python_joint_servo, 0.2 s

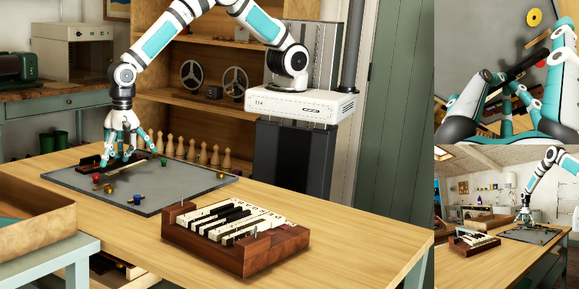R joints 32 46 88 0 46 66, 567 -320 881, 0 0 -100, -16 -99 0, 6, tips 0 -12 146, 105 -34 136, 6 9 146, -6 9 146, -104 -34 136. Torso joints 703. Base. Camera 1815 628 1358, -86 -43 -26, -46 89 5
arm.servo_j([0.566, 0.803, 1.540, 0.006, 0.798, 1.158])
arm.gripper.move(0.006)
arm.move_thumb(0.000, -0.012, 0.146)
arm.move_index(0.105, -0.034, 0.136)
arm.move_middle(0.006, 0.009, 0.146)
arm.move_ring(-0.006, 0.009, 0.146)
arm.move_little(-0.104, -0.034, 0.136)
torso.move(0.703)
base.move(0.000, 0.000, 0.000)

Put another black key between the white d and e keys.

arm.servo_j([0.509, 0.736, 1.562, 0.005, 0.843, 1.224])
arm.gripper.move(0.014)
arm.move_thumb(0.000, 0.016, 0.124)
arm.move_index(0.099, -0.032, 0.140)
arm.move_middle(-0.008, -0.013, 0.128)
arm.move_ring(0.008, -0.011, 0.128)
arm.move_little(-0.098, -0.032, 0.140)
